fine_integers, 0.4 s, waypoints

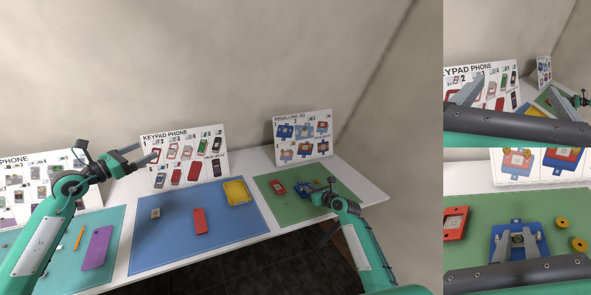R 583 -519 855, 86 5 -51, 14 -98 14, 21. L 603 196 1167, 68 -73 -7, -72 -68 14, 110. Base. Camera 139 -12 1526, 77 -11 -63, -14 -99 0
58283,-51852,85534,26695,2988,15250,2127,60342,19560,116723,18180,-6442,15920,11000,0,0,0

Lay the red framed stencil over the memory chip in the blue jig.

58133,-51837,88296,26702,3002,15244,3027,60352,19567,116722,18171,-6445,15931,11000,-2,0,3
